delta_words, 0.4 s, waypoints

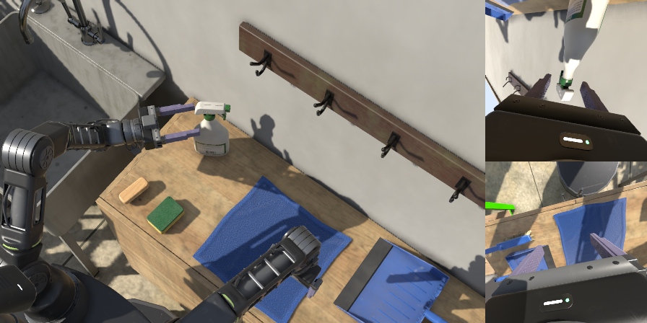R 134 1560 399, 0 100 0, -79 0 61, 110. L -121 1587 849, 98 0 22, -22 0 98, 70. Camera 2614, 1 91 41, 100 -1 0

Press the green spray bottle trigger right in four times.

R right 0 L right 36 up 2 away 10 cw 6
